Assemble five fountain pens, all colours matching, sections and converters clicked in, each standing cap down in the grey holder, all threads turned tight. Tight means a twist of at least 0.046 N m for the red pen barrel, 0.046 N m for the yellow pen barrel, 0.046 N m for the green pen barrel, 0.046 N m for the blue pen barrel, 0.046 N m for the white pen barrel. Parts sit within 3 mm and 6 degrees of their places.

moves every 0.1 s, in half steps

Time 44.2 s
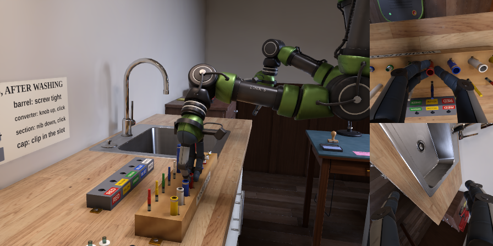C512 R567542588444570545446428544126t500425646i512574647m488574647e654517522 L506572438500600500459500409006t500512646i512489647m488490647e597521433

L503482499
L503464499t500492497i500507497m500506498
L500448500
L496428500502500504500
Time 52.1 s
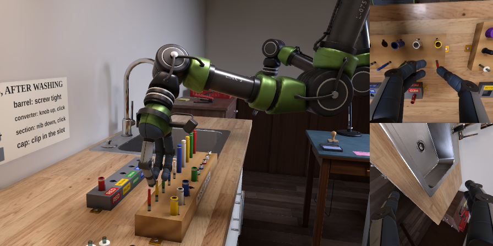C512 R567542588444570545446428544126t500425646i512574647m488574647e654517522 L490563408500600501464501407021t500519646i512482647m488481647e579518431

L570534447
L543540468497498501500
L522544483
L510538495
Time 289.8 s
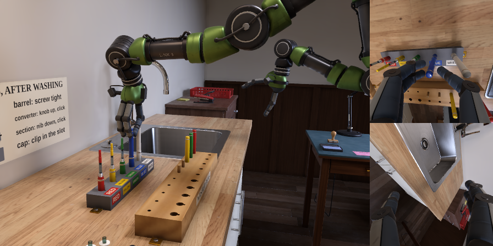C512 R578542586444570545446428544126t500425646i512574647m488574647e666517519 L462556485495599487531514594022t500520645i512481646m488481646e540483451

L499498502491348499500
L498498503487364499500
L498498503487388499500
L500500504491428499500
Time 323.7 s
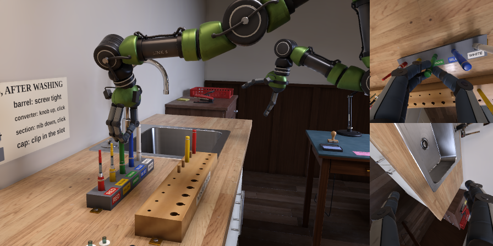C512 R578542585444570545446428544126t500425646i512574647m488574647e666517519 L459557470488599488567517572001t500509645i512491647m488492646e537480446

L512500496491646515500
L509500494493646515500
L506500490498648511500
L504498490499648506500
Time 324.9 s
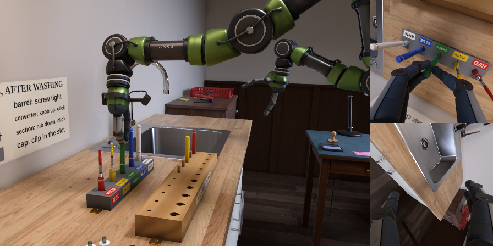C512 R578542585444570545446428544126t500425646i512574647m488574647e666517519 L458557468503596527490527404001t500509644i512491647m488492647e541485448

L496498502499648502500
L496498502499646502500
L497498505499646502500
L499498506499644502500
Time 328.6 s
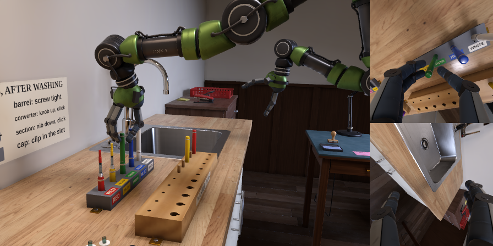C512 R578542586444570545446428544126t500425646i512574647m488574647e666517519 L459557470488598488568517572023t500520646i512481647m488481647e537480446

L497496501511348493500
L500498500501348498500
L499498502493352500500
L501498503487368499500
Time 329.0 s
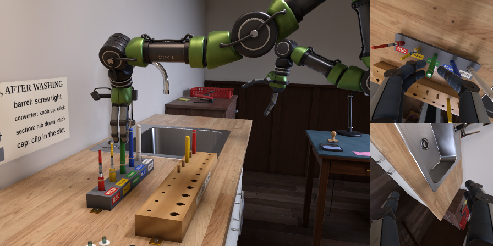C512 R578542585444570545446428544126t500425646i512574647m488574647e666517519 L458556470502599483491517598023t500520646i512481647m488481647e542487444

L500498504487390499500
L500500504489428498500
hold
hold
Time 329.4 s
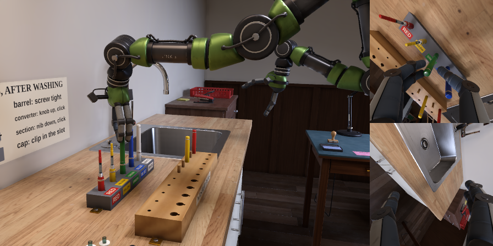C512 R578542586444570545446428544126t500425646i512574647m488574647e666517519 L458557471511597480454522586023t500520646i512481647m488481647e544489446

hold
hold
hold
Lt500494500i500505500m500506500
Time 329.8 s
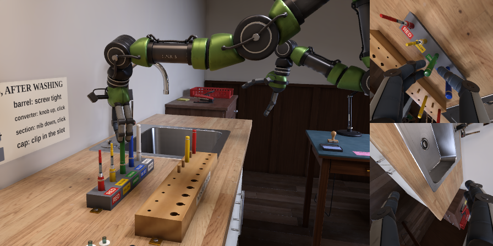C512 R578542585444570545446428544126t500425646i512574647m488574647e666517519 L458557470511597480454523586022t500520646i512481647m488481647e544489446

L503498499500498500500
Lt500494500i500506500
L501498498500496500500t500494500i500506500m500506500
Lt500494500i500506500m500506500
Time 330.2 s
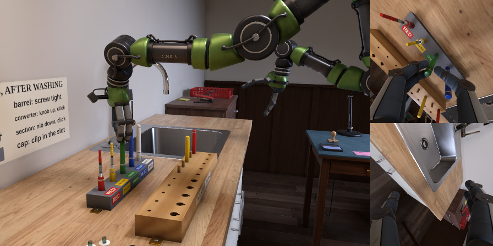C512 R578542586444570545446428544126t500425646i512574647m488574647e666517519 L458557470511597480452523585008t500513646i512488647m488487647e544489446

L504498498500502500500t500494500i500506500m500506500
L506498499503528502500t500499500i500506500m500506500
L508498498510560504500t500494497i500505498m500505498
L508498498515598498500t500488493i500509495m500509495
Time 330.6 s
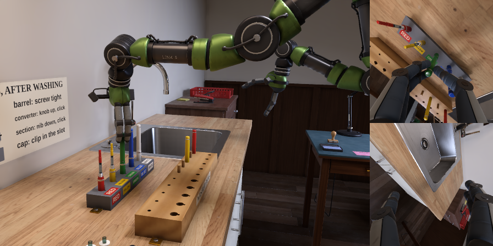C512 R578542586444570545446428544126t500425646i512574647m488574647e666517519 L459557470507598481469520593004t500511646i512491647m488491647e544489445

L507500497517626492500t500482491i500511494m500511494
L506498499508644491500t500484492i500512494m500511494
L507498500496650495500t500485493m500511495
L512498503478650501500
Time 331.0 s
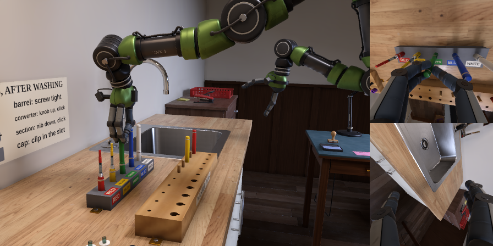C512 R578542585444570545446428544126t500425646i512574647m488574647e666517519 L459557470496598482545518588000t500508644i512492646m488492646e536479445

L514500504462648505500
L516500505453648504500
L513498501449646499500
L511498497450646493500
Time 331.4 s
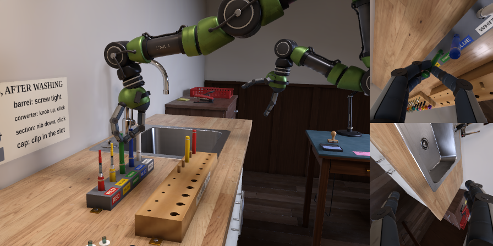C512 R578542586444570545446428544126t500425646i512574647m488574647e666517519 L460557470474592471592533520000t500507644i512491646m488491647e536475454

L509498494454644490500
L508498491464638494500
L507498488474628500500
L507498485485626505500
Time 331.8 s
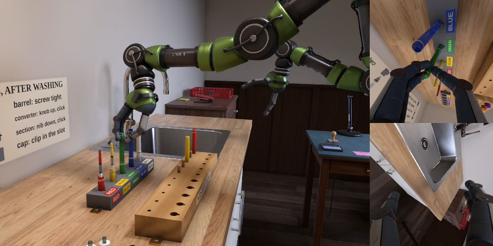C512 R578542586444570545446428544126t500425646i512574647m488574647e666517519 L460557470456588482579527445000t500508644i512490646m488491647e547489457

L503498483491636506500
L501498484497646505500
L498498485497654505500
L494498487498656503500
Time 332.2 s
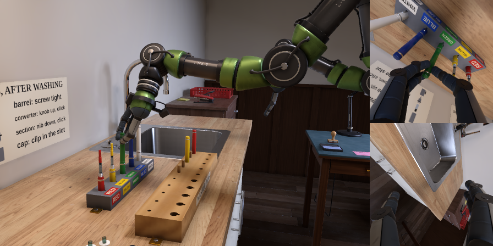C512 R578542586444570545446428544126t500425646i512574647m488574647e666517519 L460557468455587520513528405000t500507644i512490646m488491647e563504447

L493498489498658503500
L491498492498658503500
L490498496500656504500
L490498496501646506500i500519492m500508496
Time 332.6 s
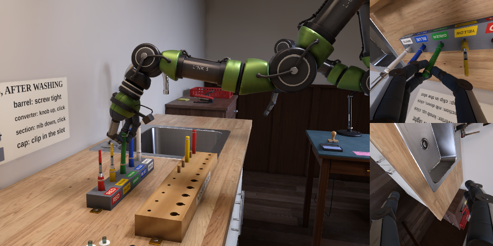C512 R578542585444570545446428544126t500425646i512574647m488574647e666517519 L459557468487587547435529429000t500507643i512486648m488496645e564506439

L491496499501628506500t500488495i500518493m500505497
L494498499501600506500i500521491m500503499
L498498499501562506500
L501498498t500490495m500505497
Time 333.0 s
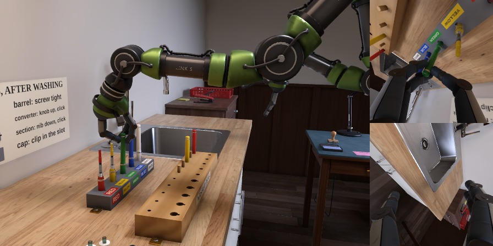C512 R578542586444570545446428544126t500425646i512574647m488574647e666517519 L458557468511587549408527472000t500506644i512485648m488497644e554500436

hold
hold
hold
L500500493t500491496i500519491m500504498
L497500489t500496498i500508497m500501499
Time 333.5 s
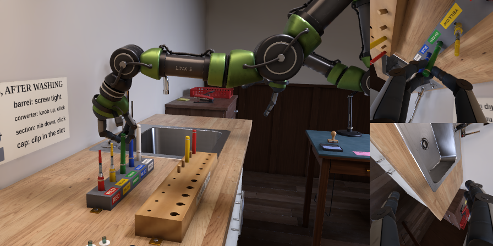C512 R578542586444570545446428544126t500425646i512574647m488574647e666517519 L458557468511587549407527474000t500507643i512485648m488498643e554500436

L496500488t500501500i500499500m500499500
L499498490500500500500t500502500i500499500m500498500
L503496499498492499500t500504500i500498499m500497500
L508496505498482499500t500505500i500498499m500496500
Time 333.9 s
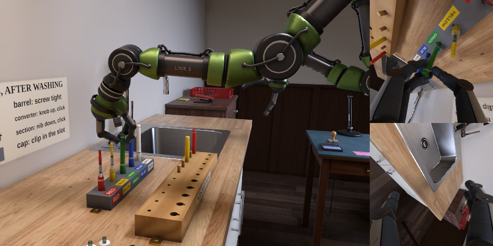C512 R578542586444570545446428544126t500425646i512574647m488574647e666517519 L457557467511587549408527473003t500509643i512481649m488496644e553500435

L510496506496466500500t500509501i500496498m500487501
L511496505494450499500t500508502m500483503
L511496502492426495500t500507502i500500499m500487503
L510496504491406492500m500494502
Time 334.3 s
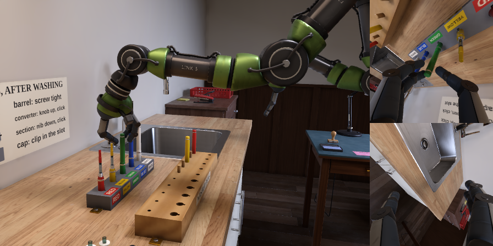C512 R578542585444570545446428544126t500425646i512574647m488574647e666517519 L458557468500588547418527450020t500517645i512478647m488482646e558503437

L511498502490388489500
L510498504490378489500t500502500i500502500
L508498503491374488500t500501500
L507496504495372485500
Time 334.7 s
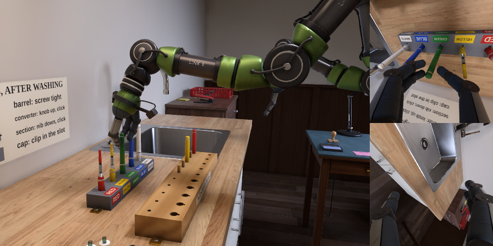C512 R578542586444570545446428544126t500425646i512574647m488574647e666517519 L459557468479591536467528410022t500520645i512480647m488481646e561504443

L505496503498370485500
L505496503501370484500
L506498506502370485500
L504496505507372485500
